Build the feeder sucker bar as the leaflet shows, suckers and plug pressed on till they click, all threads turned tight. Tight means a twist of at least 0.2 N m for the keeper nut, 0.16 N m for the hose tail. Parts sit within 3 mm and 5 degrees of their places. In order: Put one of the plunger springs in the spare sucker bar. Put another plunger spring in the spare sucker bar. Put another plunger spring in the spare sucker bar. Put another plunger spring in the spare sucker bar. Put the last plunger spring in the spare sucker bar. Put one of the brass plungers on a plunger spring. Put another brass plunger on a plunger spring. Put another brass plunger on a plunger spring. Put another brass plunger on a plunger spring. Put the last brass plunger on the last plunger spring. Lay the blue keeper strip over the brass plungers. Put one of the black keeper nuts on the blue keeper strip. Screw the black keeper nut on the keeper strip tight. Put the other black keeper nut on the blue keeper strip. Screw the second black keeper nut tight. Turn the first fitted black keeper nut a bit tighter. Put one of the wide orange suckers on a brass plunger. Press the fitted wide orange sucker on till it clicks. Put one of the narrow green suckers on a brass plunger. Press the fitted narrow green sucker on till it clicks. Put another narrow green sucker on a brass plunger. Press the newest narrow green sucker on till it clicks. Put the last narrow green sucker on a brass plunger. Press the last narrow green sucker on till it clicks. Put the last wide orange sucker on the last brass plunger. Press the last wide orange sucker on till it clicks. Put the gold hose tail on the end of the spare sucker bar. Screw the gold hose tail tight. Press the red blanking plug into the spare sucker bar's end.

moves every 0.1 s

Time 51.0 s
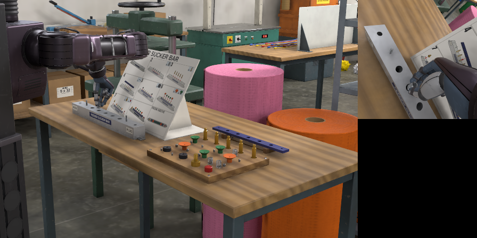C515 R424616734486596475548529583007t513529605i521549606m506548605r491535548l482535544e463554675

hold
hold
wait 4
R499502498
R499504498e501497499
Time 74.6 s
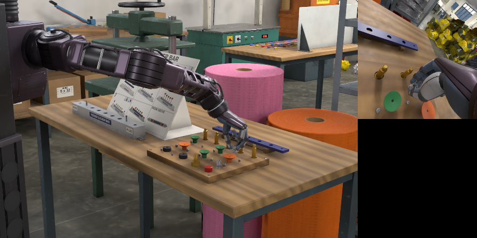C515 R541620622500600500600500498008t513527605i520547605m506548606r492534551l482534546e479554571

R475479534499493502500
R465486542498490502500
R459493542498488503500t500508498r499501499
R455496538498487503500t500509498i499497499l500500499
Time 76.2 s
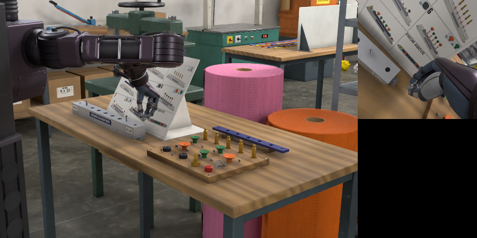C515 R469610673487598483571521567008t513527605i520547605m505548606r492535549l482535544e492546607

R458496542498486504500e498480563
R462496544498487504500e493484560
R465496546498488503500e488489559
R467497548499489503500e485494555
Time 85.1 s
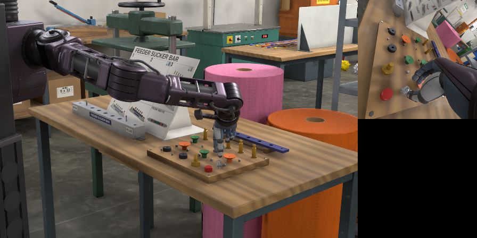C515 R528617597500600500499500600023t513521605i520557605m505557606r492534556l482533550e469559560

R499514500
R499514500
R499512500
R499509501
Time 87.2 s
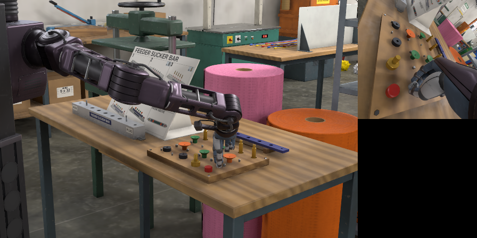C515 R528624597500600500499500600009t513529605i520551605m505551605r492533552l482533546e469561561

R494477507
R483475522499502501500
R472479537498504501500
R465486546497505501500
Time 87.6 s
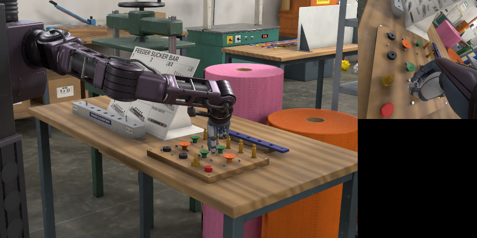C515 R523616605500600498502502600009t512530604i520551605m505551605r492534551l482534546e466558557

R463490549497506501500t501506498i499497499r500501499
R463494549497507501500t501507498i499496499m500497499l500500499
R462495550497508501500r500501498e505490503
R462495550496508502500e512491510
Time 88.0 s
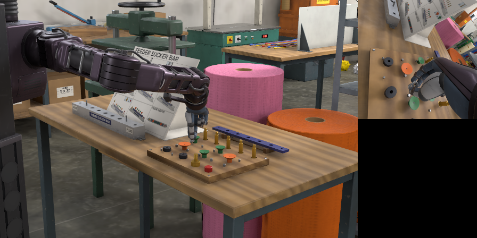C515 R508613624499600493511507599008t513530604i520551605m505550605r492535550l482534545e465553556

R463495550496508502500l500501499e517492515
R463495550496509502500e522493522
R463495549496509502500e525497528
R463495549496509502500e527500533
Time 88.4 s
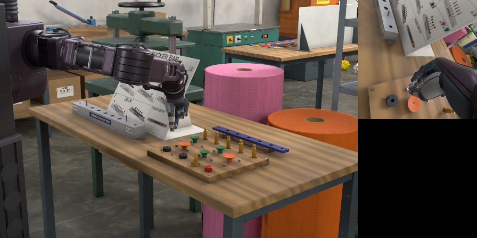C515 R495611641496599488521512597008t513530604i520551605m505550605r492535549l482535544e473550564

R463495549496509501500
R464495549496509501500
R464495550496509502500
R463495549496509502500
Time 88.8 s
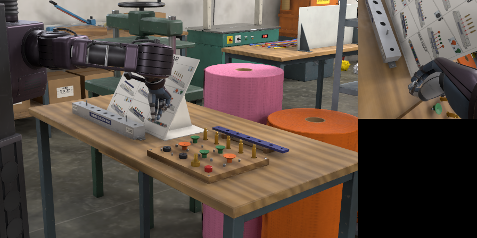C515 R480609660493598483532519593008t513530604i520551605m505550605r492535549l482535544e486550583

R463495549496509502500
R463495548496508501500
R463496548496507501500e508494576
R462497548497506501500
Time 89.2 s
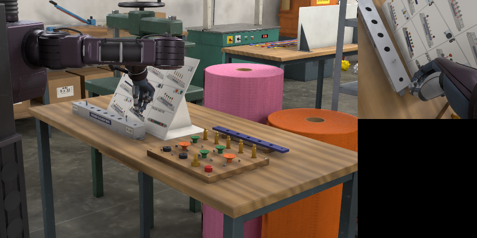C515 R464607682488597477542526587008t513530604i520551605m505550605r492535549l482535544e492549613

R463499548498506501500
R464508546498504501500
R468516541499502500500
R477523529500501500500
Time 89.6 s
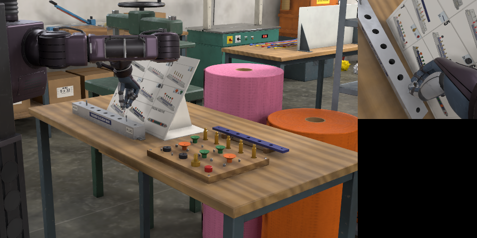C515 R450610700486596475547529583008t513530604i520551605m505550605r492535549l482535544e488550639

R487524515
R495516504
hold
hold
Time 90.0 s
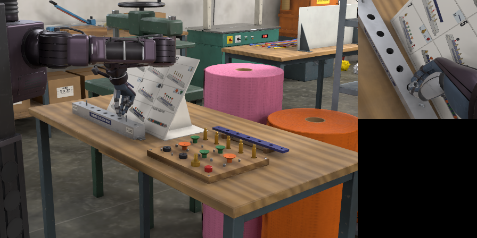C515 R447617704485596475548529583008t513530604i520551605m505550605r492535549l482535544e486554645

hold
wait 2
R499499499
R499499498
hold
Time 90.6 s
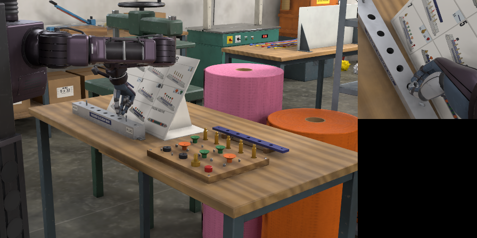C515 R447617704486596475547528583008t513530604i520551605m505550605r492535549l482535544e486554644

Re496467510
R499500500
hold
R499501500
R499503499e500499500
R499505499e500496501
R499504500e499494503
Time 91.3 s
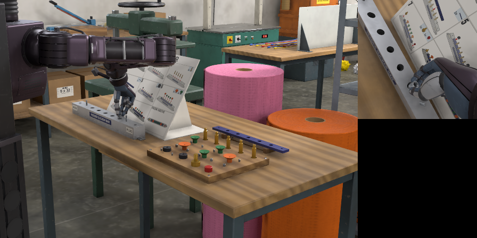C515 R447618704486596475547529583008t513530604i520551605m505550605r492535549l482535544e486554644

R500502502e499494503
R501500504e499494503
R501500503503500498500e499491503
R498501499510500494500
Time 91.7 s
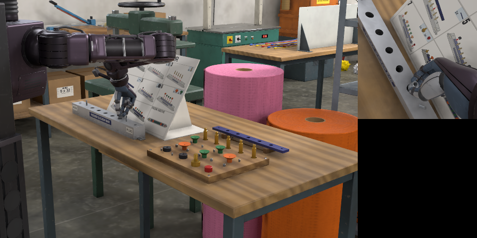C515 R448618705486596477548527584008t513530604i520551605m505550605r492535549l482535544e485551646

R496503494516500490500e502501495
R496504493518500489500e502504495
R496503495514500492500e501502498
R497502498508500496500
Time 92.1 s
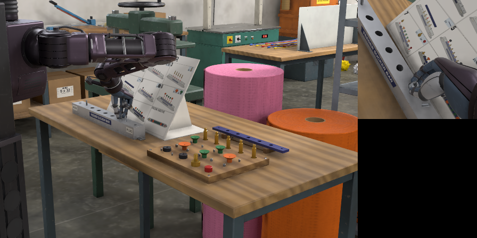C515 R447620703499600498550503587008t513530604i520551605m505550605r492535549l482535544e486551644

hold
hold
hold
Rt501503499i500498499m500499499
Rt500501500i500499500m500499500
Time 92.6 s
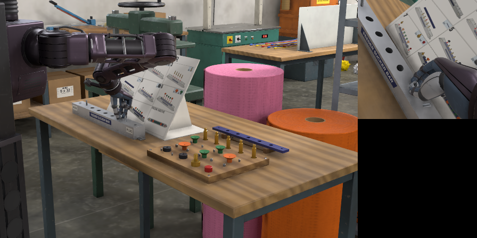C515 R447620703500600500550500587008t513530604i520551605m505550605r492535549l482535544e486552644

Rt500498500i500502500m500502500
Rt500496500i500504500m500504500
Rt500493500i500507500m500507500r500500501l500500501
Ri500505500r500498503l500498502
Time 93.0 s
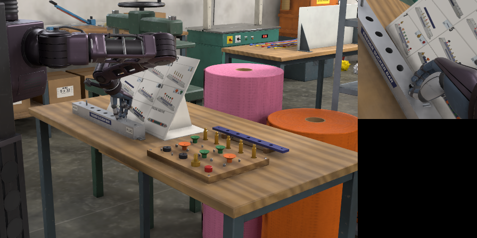C515 R447620703500600500550500587016t513526604i520555605m505554605r492535549l482535544e486552644

Ri500502500m500503500l500499502
Rr500499503l501498503
R498495500r500499502
R498488500r500500502l501499502
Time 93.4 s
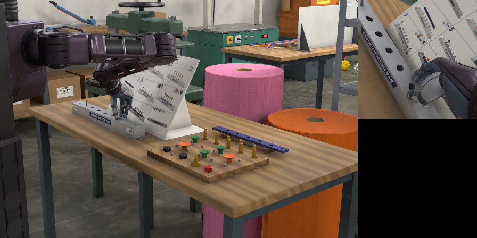C515 R447620703500600500550500587023t513522604i520557605m505557605r492534553l482533547e486552644

R499487499r500500502e501486500
R500492499l500500501
Rl500500501
Rr500500501l500500501
